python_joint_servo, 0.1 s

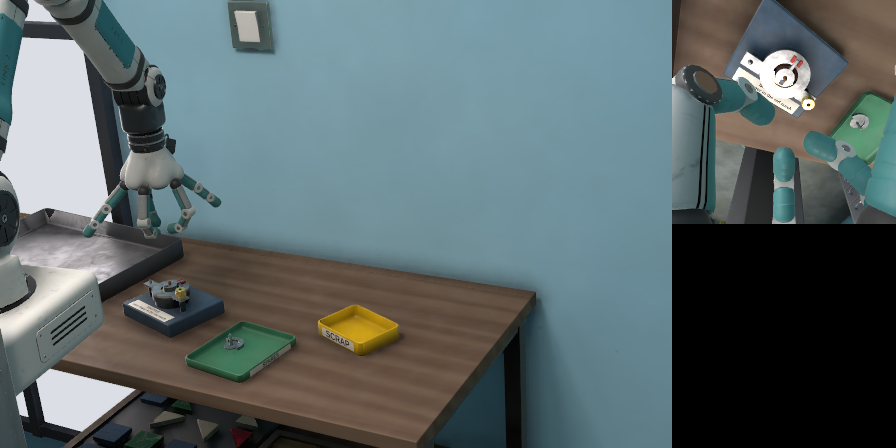R joints -7 30 108 0 42 139, 569 60 160, 0 0 -100, -68 -74 0, 32, tips 0 -24 132, 113 -37 129, 14 19 132, -14 20 132, -113 -37 129. Torso joints 731. Camera -876 -909 852, 84 38 -38, 38 -92 -8
arm.servo_j([-0.117, 0.522, 1.880, -0.002, 0.740, 2.432])
arm.gripper.move(0.032)
arm.move_thumb(0.000, -0.024, 0.132)
arm.move_index(0.113, -0.037, 0.129)
arm.move_middle(0.014, 0.019, 0.132)
arm.move_ring(-0.014, 0.020, 0.132)
arm.move_little(-0.113, -0.037, 0.129)
torso.move(0.731)

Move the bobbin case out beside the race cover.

arm.servo_j([-0.114, 0.617, 1.885, -0.004, 0.640, 2.421])
arm.gripper.move(0.033)
arm.move_thumb(0.000, -0.025, 0.132)
arm.move_ring(-0.014, 0.020, 0.133)
